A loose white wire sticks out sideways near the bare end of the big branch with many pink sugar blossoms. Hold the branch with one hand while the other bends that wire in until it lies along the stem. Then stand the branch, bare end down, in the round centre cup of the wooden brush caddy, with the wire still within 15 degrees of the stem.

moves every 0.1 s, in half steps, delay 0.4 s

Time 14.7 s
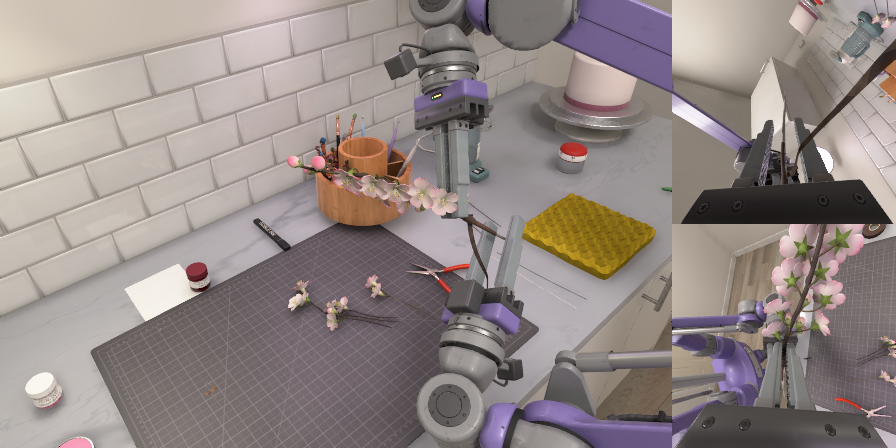C537 R529584363500578437442552563006e616557353 L549595376538464585439559552030e597565274

hold
hold
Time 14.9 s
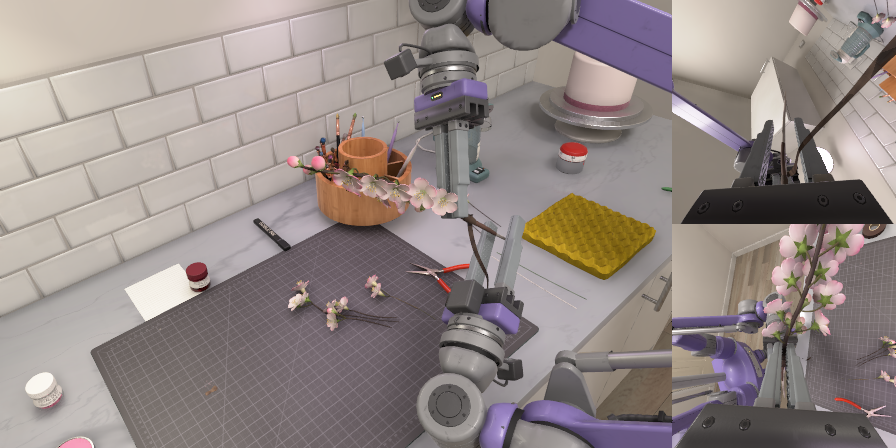C537 R529584363500578437442552563006e616557353 L549595376538464585439559552030e597565274

hold
hold
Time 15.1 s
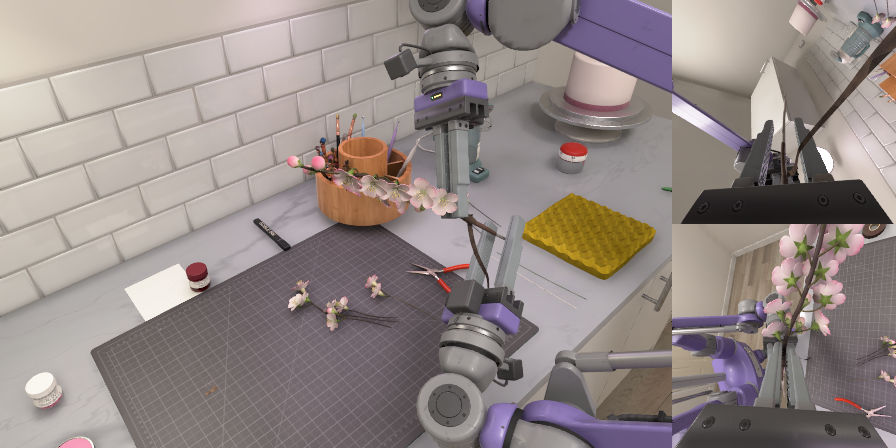C537 R529584363500578437442552563006e616557353 L549595376538464585439559552030e597565274

hold
hold
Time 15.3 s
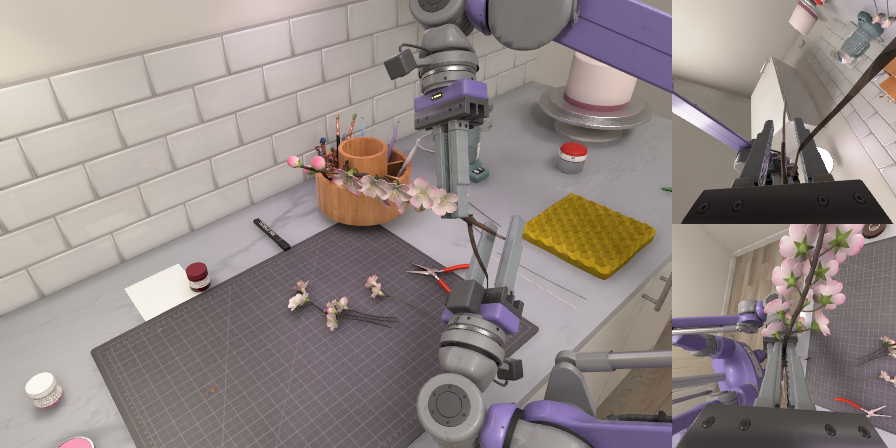C537 R529584363500578437442552563006e616557353 L549595376538464585439559552030e597565274

hold
L496504492
L492508480
L488510463
L485512451
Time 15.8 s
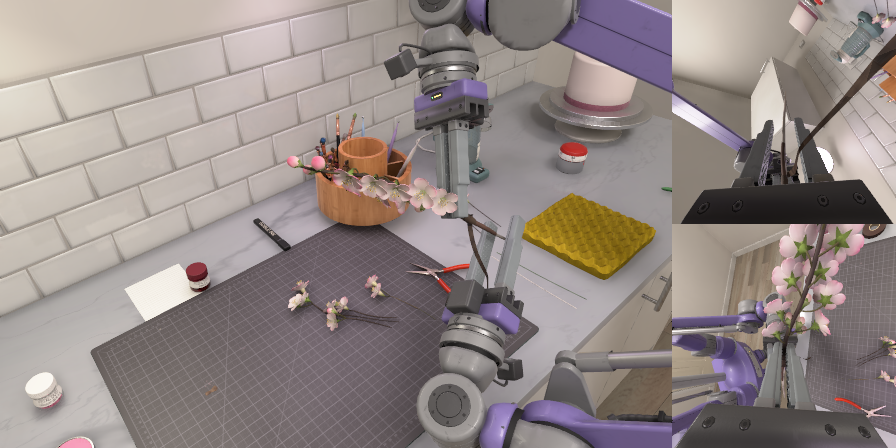C537 R529584363500578437442552563006e616557353 L549595376538464585439559552030e597565274

R499498509501502503500 L491508446
R496496521502506504500 L496500449
